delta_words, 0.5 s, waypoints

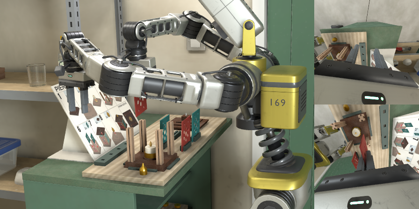R -71 348 1661, 3 100 7, -93 0 38, 3. L -261 365 1561, 0 100 0, -80 0 60, 45. Base. Camera 1440, -1 23 97, 100 4 0

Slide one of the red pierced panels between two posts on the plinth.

R left 19 down 19 near 34 close 3 L right 0 B500500500
